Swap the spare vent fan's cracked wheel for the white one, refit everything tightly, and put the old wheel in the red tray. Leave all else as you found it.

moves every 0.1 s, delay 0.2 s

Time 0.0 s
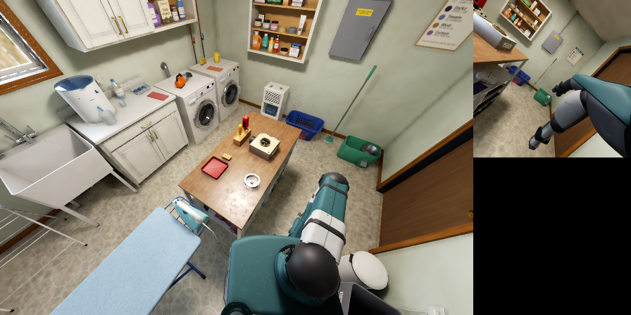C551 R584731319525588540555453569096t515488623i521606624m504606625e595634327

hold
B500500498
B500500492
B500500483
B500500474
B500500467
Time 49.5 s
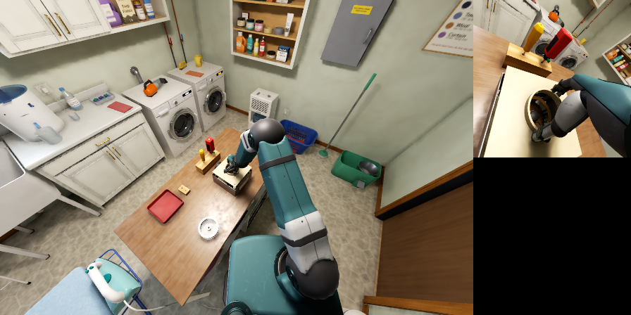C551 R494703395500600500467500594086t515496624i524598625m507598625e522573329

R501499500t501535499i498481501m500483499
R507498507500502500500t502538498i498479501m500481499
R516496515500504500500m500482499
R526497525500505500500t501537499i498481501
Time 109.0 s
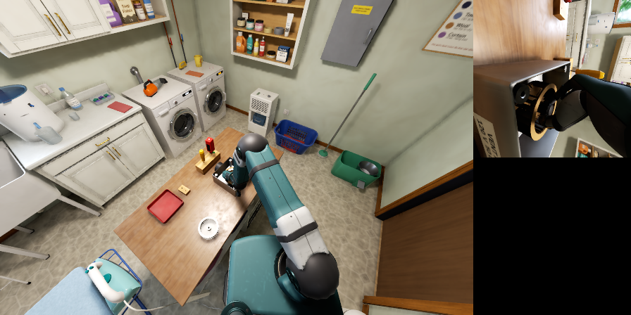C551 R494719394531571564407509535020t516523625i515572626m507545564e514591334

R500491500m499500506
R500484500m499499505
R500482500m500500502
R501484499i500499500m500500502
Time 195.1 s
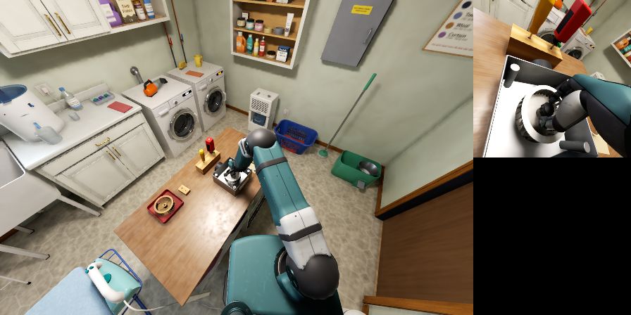C551 R494719395510599497455508589021t515522624i515572626m506544571e519586334

R497502494521460478500m500500502
R498503493527463480500
R499504493529469482500m500500502
R500502495520482489500
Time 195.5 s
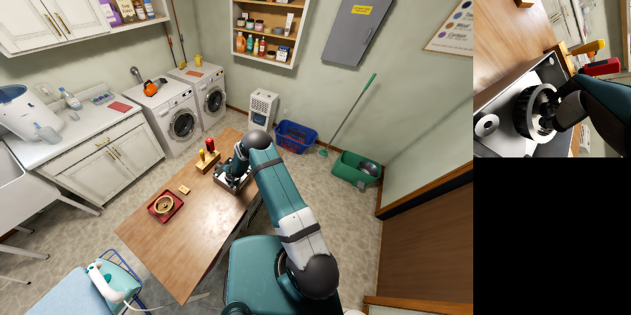C551 R494720394531586541414508550021t515522624i515572626m506544573e515588334

R501501498507494496500
R501500500501499499500
hold
R500500500t500505500i500493500
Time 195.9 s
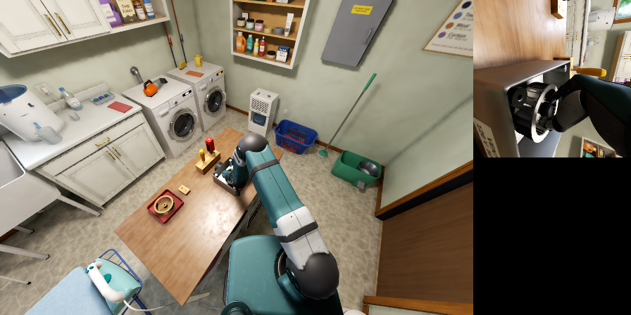C551 R494720394531573560407509537021t515522624i515572626m506544574e514591334

R500500501499501501500
R500500501498502501500t500505500
R500499501497502501500t500504499i500495498
R500499501497502501500t501509498i501490497m500500497
R500500501497502501500t501511497i502488496
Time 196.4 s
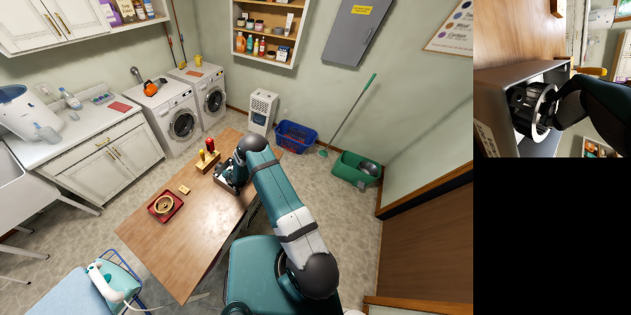C551 R494720394531575558408509538014t515526625i515567626m506544574e514590334

R500499501495504503500t501513496i502486496m500500497
R501498503485515509500t501516495i502484495m500500497
R501497505476528516500t502518495i503483495m500500497
R502497506475535520500t502519495i503481494m500500497
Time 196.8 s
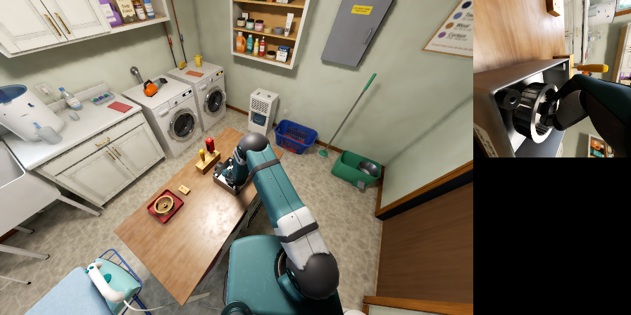C551 R494720394532581550411508544012t515527624i515565625m507544571e515588334

R503498506478539521500m500500497
R504499504483541522500t502518495i502483494m500500497
R505499502488542523500t502515496i502485496m500500497
R505500501492542524500t502513497i502488497m500500497
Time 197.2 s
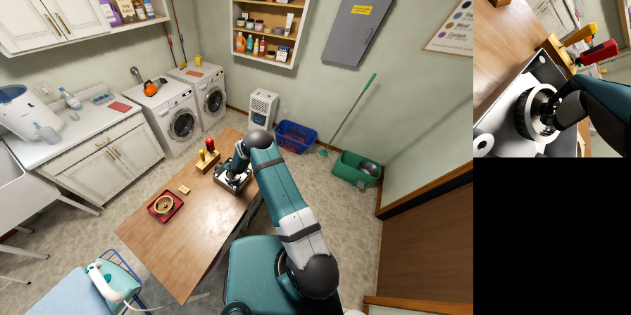C551 R494720395518598503444508582012t515527624i515564625m507544567e519587334

R505501500495541526500t502511497i501489497
R506502498499540528500t504508498i501491497m500501498
R506503497503539530500t505506499i500493498
R506504495507536533500t507505499i501494498
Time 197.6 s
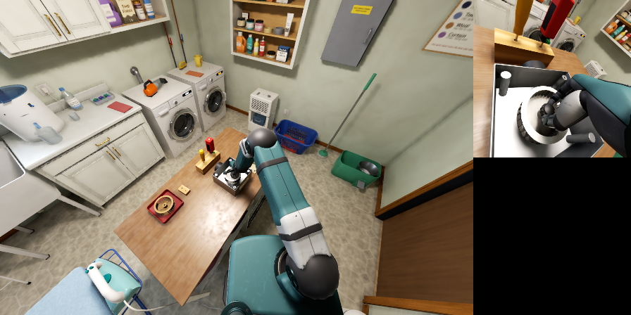C551 R494720395477597493500507600012t511527624i515565625m507544564e522587336

R506504495511530533500t507509499i501490498
R505503496508518521500t506515497i502485496
R503501498503506508500t503519495i503480494
Rt502516495i502482494
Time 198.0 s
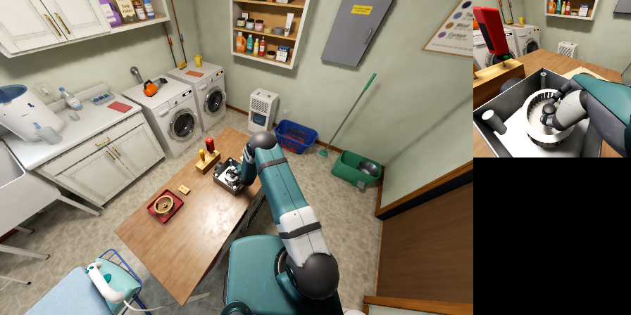C551 R495720394439576523544508590013t516527624i515566625m507545563e522594338

Rt501512497i501486496
Rt501508498i501491498
R501500499499499499500t501503499i501497499
R501500500498497495500t500499500i501501500
R499498502494488484500t500497500i500503500
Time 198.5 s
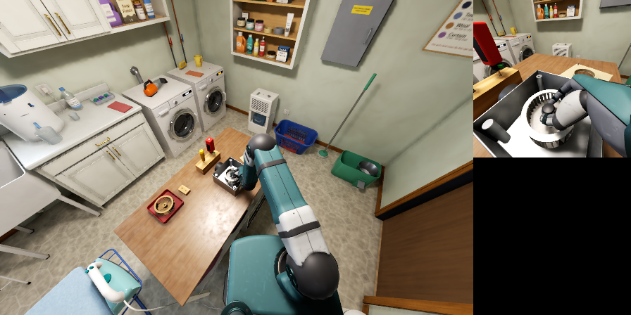C551 R495720395437573525546508589013t516527624i515566626m507545563e522595338

R497497503490478474500t499496500i500505500
R495496504491471471500
R495496504495467472500t500498500m500500501
R495498502498465474500t500499500m500499505
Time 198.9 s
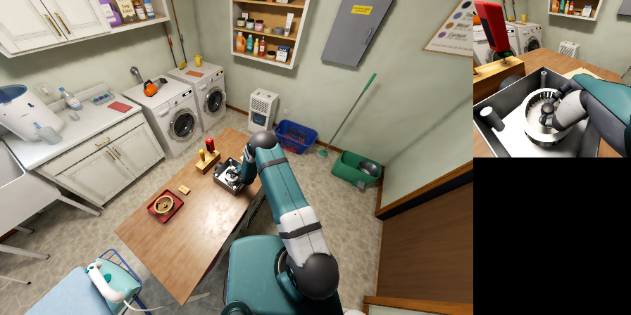C551 R495720395456590504526508596019t516524624i516570625m507545563e522588336

R494498501501464476500m500498507
R494499500504463477500m500498507
R495499499507463479500m499500506
R496500497510464480500i499500500
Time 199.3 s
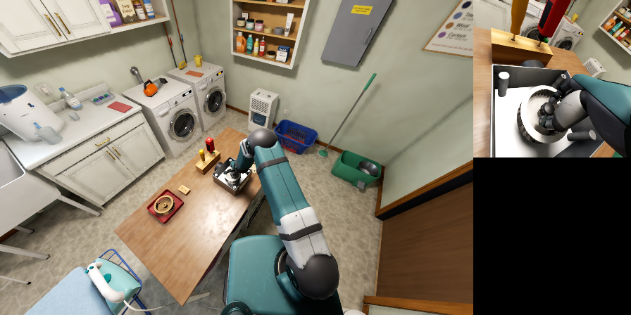C551 R494720395496600491475508597020t516522624i516571625m507543569e520587335

R497501496512466482500m500501503
R498500498508479489500
R499500499m500500501
hold
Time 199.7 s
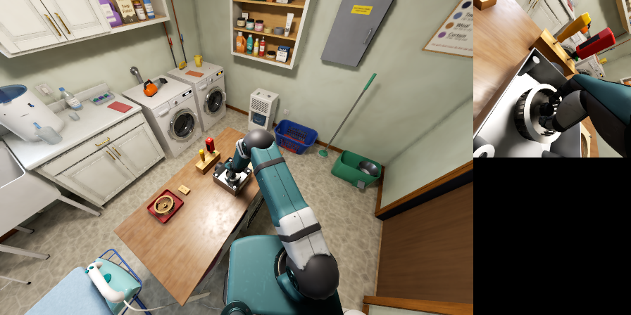C551 R494720395524596512433508574020t516522624i515572625m506543573e517586334

R500500500500500500500
hold
Rt499504500i500495500
R500500500499501501500
R500500500499503501500t500504500i500494500
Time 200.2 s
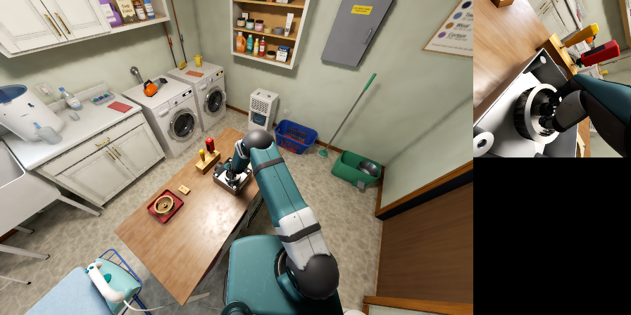C551 R494720395525596513431508572019t515523624i515571626m506543574e517586334

R501500500499503502500t501500500i500498500
R501500500498505502500t501506499i501493498m500500499
R501500501495513507500t501515496i502485495m500500497
R503500502492522512500t502523493i503478492
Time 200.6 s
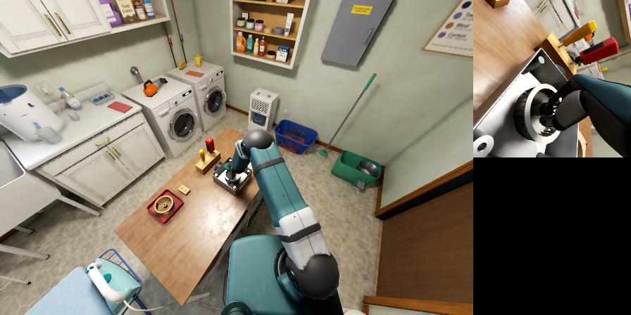C551 R494720395523597510435508575015t515525624i515567626m506543574e518586334

R504499502491527514500m500500497
R504499501493528515500t506523493i504478493m500500497
R504499500495527515500i504479493m500500497
R505500500496527516500t509523493m500500497
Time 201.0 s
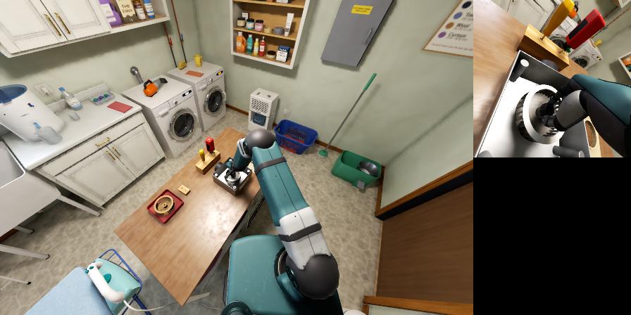C551 R494720395504600493465508593012t510527624i516565625m506544570e520587335

R505500499498527517500
R505500499499525516500t511520494i501481493m500500497
R504500499499516510500t511517495i500482494m500500497
R503500499t512516496i500484495m500500497
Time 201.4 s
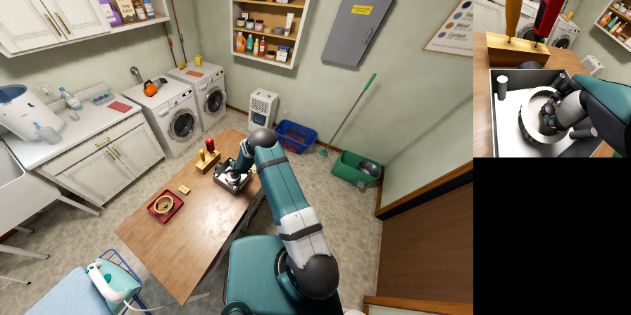C551 R494720395476597493502508600010t509529623i518565625m506544567e522587335

Rt513514496i501485495m500501498
R502500500500500500500t513513497i501486496m500501498
Rt508509498i500490497m500501499
Rt501503499i500497499m500499500
Rt498499500i500501500m500499501
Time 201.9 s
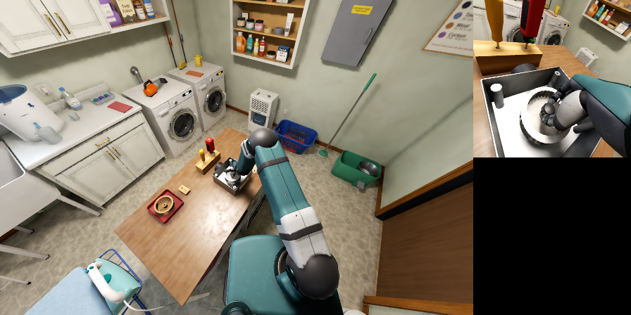C551 R494720395472596494506508599012t512528624i516565625m506545563e522587336

Rt498497500i500503500
R502500500t498496500i500505500
Rt501495500i499505500m500500505
Rt503496501m500500506
Rt504497501m500500506
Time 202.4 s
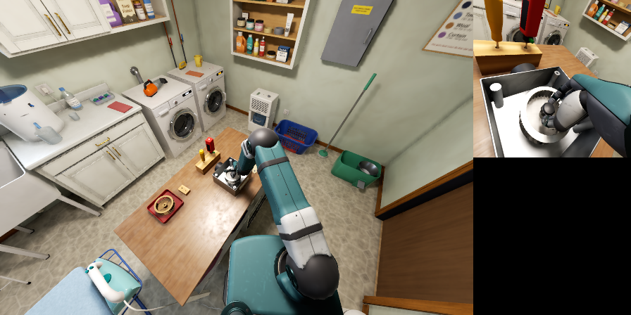C551 R495720395473596494507508599017t510525623i516570625m506544564e522587336

R500498500m500500506
R500490500t502500500
R500480500
R500470500
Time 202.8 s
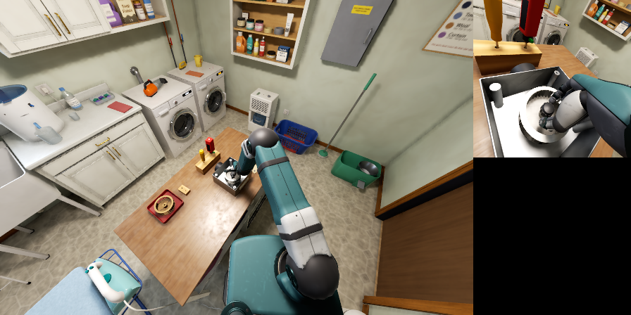C551 R495719395473596494507508599022t514521624i515573625m506543572e522585335

R501466500m500500501
R501471499
R500480500
R499490500
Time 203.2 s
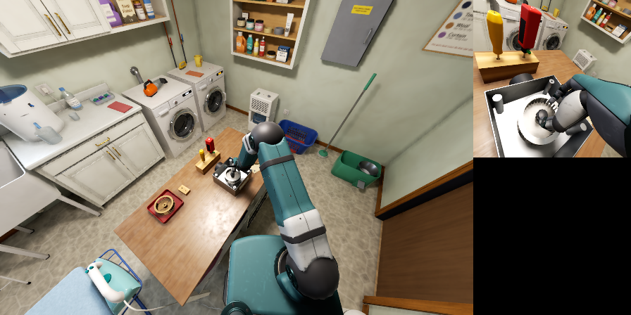C551 R495706395472596494507508599021t515522624i515573625m506543574e524575331

R499496500
hold
R500500500
hold
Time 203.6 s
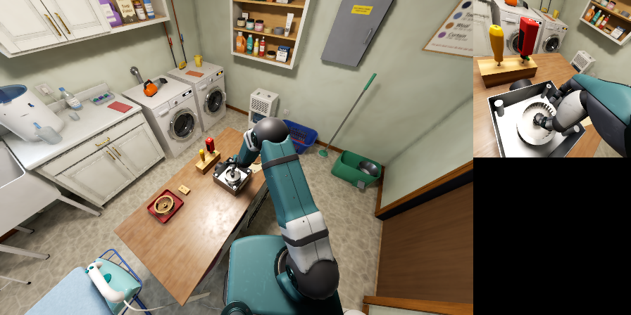C551 R495702395473596494507508599021t515522624i515573625m506543574e524572329

Rt500496501i500505501m500500504
Rt500486502i501516502m499504521
Rt500475501i504522501m498525543
Rt501472498i506524498m497549545
Rt501480497i506518497m501557528
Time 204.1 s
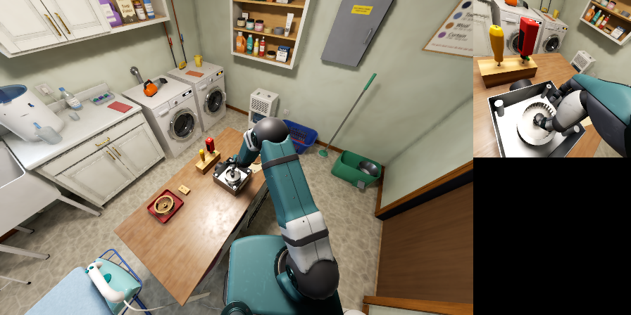C551 R495702395473596494507508599035t515513626i516584627m506544588e524573329

Ri505511497m502535508
Rm503520500
hold
R502500501t500499500
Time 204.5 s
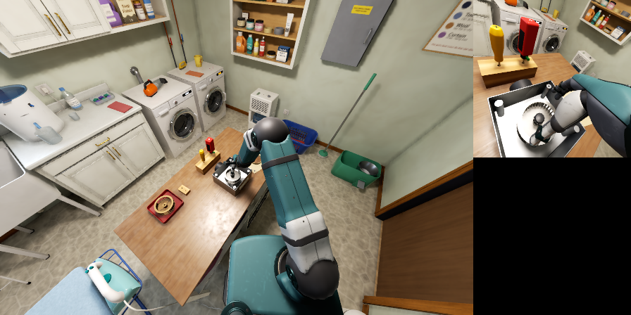C551 R495702395473596494507508599096t515489623i523605625m506599626e524573329

R508502508501500499500
R516504517501500497500
R526507526502499496500
R532509532502499494500
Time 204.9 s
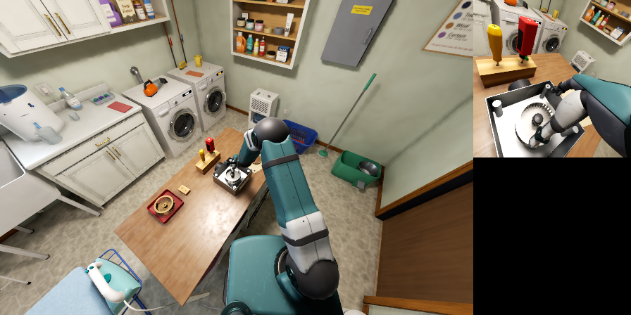C551 R497703397474596495507507600096t515488623i523602626m507606626e526574331

R535508535502498494500
R536508536503498493500
R536509535503498494500
R537509535502498493500
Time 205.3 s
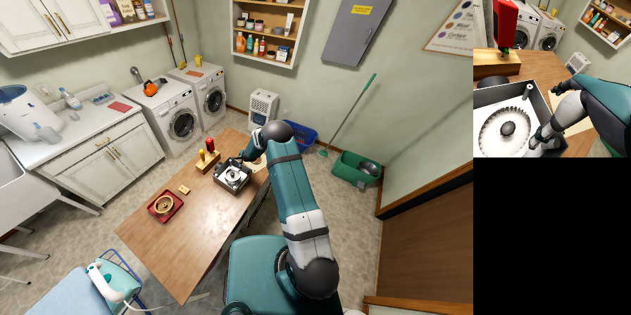C551 R511706411482598496505504600096t515488623i523602626m507606626e533582336

R537509535502497493500
R536509535502497493500
R534511534502497494500
R531513530502497494500
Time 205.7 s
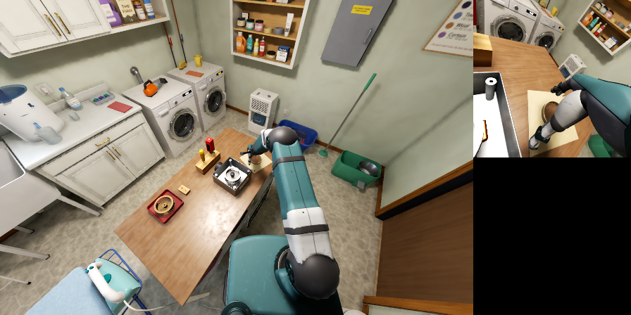C551 R527711427492600499501502600096t515488623i523602626m507606626e540594341

R521515520501498496500
R512516510501499498500
R505511504
hold
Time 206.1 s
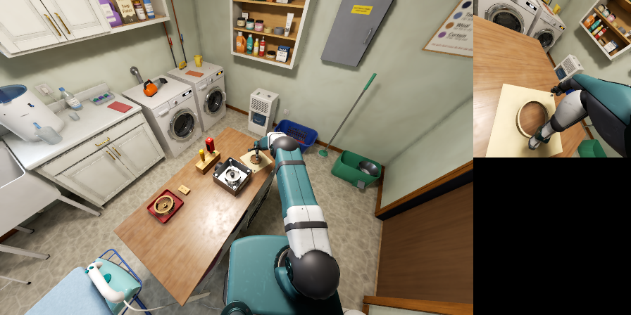C551 R537716438499600499498501600096t515488623i523602626m507606626e544604344

hold
hold
R499512499
R499524499
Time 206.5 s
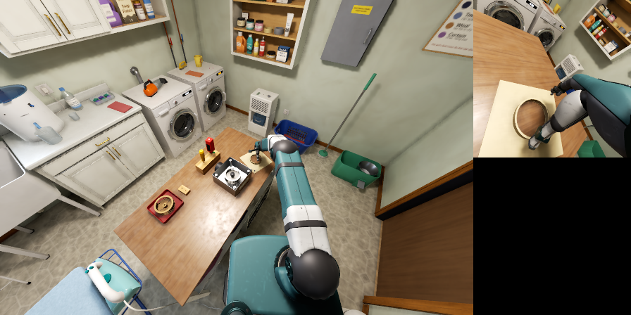C551 R538719439500600500497500600096t515488623i523602626m507606626e545607344

R500528500
R500526500
R500520499
R500513500
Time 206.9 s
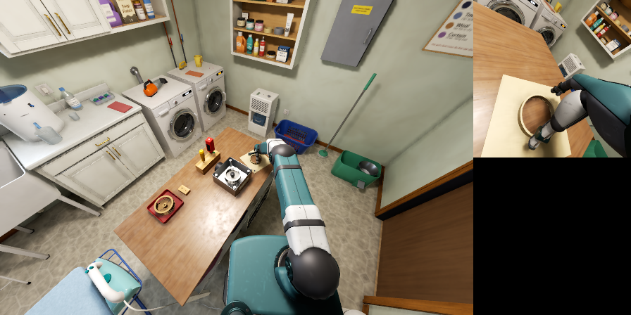C551 R538728439500600500497500600096t515488623i523602626m507606625e545618344

R500507500
hold
R500500500
Ri501505499
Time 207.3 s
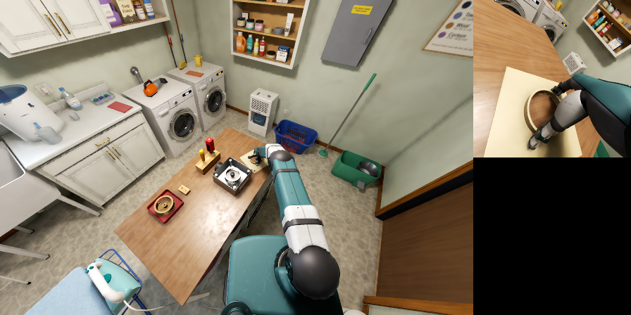C551 R538733438500600500497500600096t515488623i523602625m507606626e545622344

Rt500507501i501503499m500494500
Rt500507502i500499500m500498500
Rt500517504i499490503m500492501
Rt500500501i500492501m500496500
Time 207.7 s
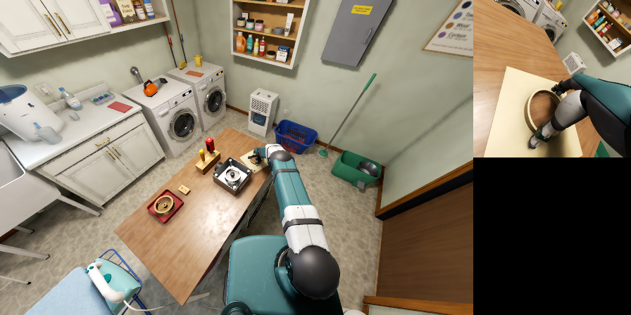C551 R538733438500600500497500600096t515492624i524605625m507603625e544622344

Ri500499500m500501499
Rt500512502i500494501m500495500
Rt500531503i499489502m500488500
Rt501539501i499481503m499482500
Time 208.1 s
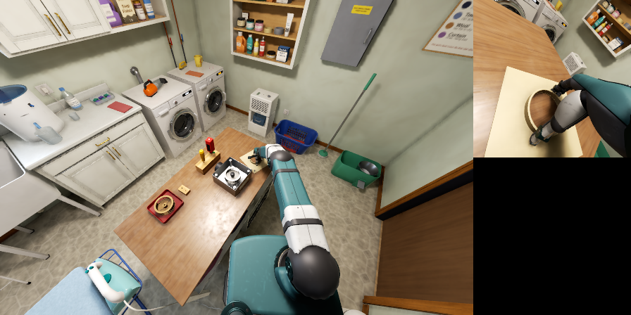C551 R538734438500600500497500600092t515494625i524600625m507601625e545622344

Rt501536501i499480503m499482500
Rt501537499i499478502m500480499
hold
hold
hold
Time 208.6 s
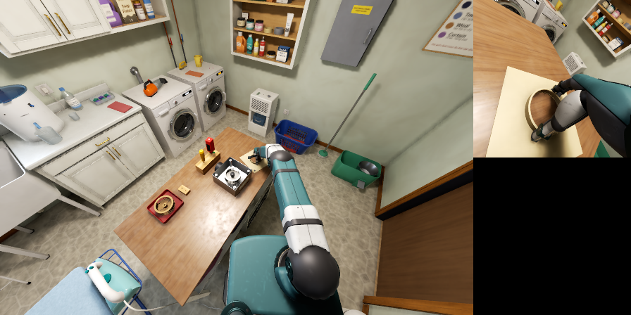C551 R538733439500600500497500600087t515497625i524599626m506599625e544622344

R500500500
hold
R500500501
R500500502
R499500501
R498500499t503537500i498480502
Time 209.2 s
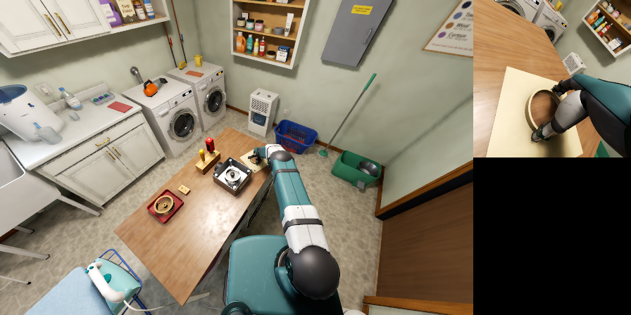C551 R538734439500600501497499600087t515497625i524599626m507599625e545622344

R499500497
R500500497
R502500498
R503500500
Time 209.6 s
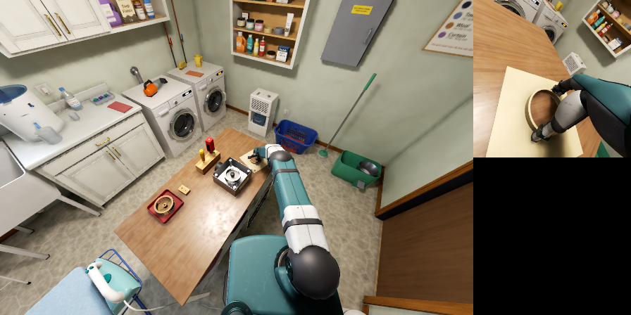C551 R538734438500600501497499600087t515497625i524599626m507599625e544622344

R502500502
R500500502
R499500501
R498500501
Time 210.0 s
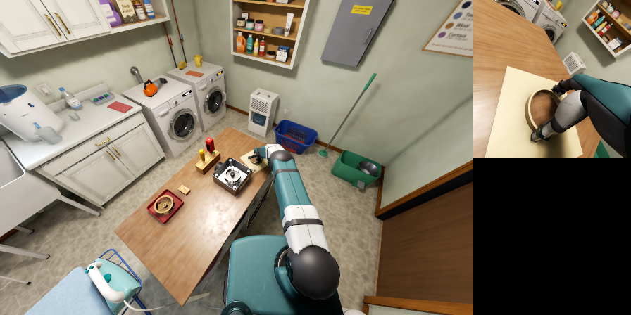C551 R538734439500600501497499600087t516497625i524599626m507599625e545622344

R498500500
R499500498
R501500498
hold
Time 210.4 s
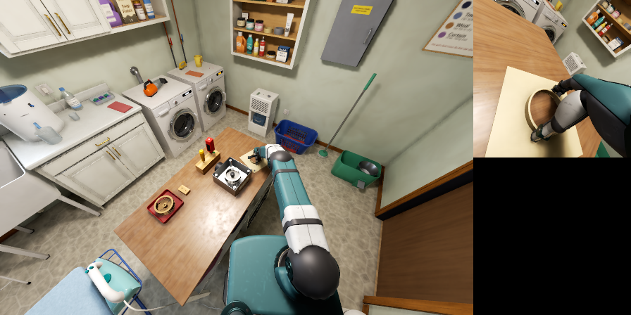C551 R538734439500600501497499600087t516497625i524599626m507599625e544622344

R501500500
R501500501
hold
R500500500
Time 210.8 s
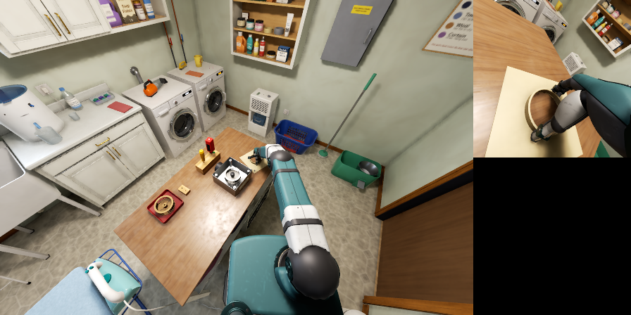C551 R538734438500600501497499600087t516497625i524599626m507599625e544622344

hold
hold
R500489500
R500476500
R499463499
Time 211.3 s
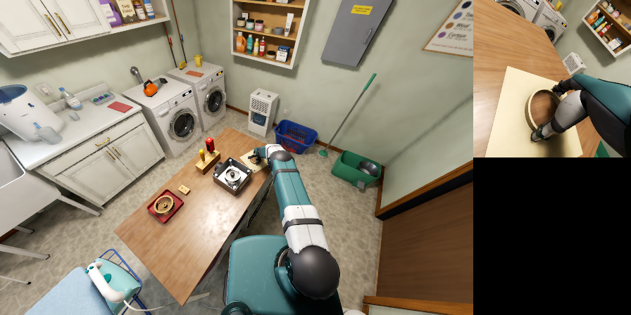C551 R538732438500600501497499600087t516497625i524599626m507599625e545620344

R497455496
R489457487499498500500
R479465477499496500500
R472476470500495500500
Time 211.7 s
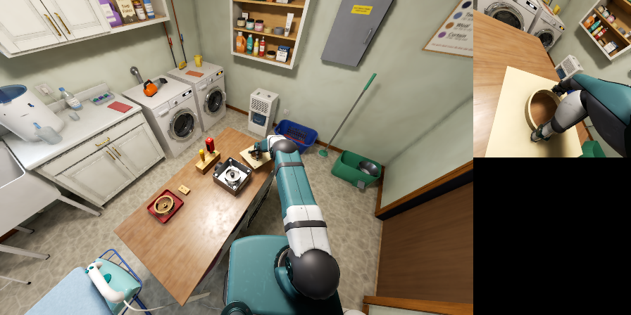C551 R536715436500600501496499600087t516497625i524599626m507599625e543601343

R469484465500494500500
R467489463499494500500
R466491463499494500500
R466492463499493500500
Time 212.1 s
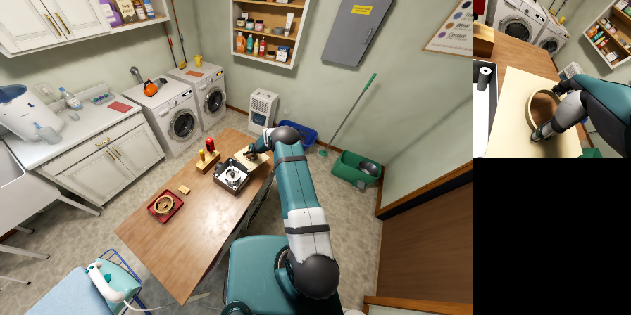C551 R523707422500600501488499599087t516497625i524599626m507599625e537585338

R466492463499493500500t501537500i498480502m500482500
R467492464499493500500
R469493467500494501500
R475494474500495501500
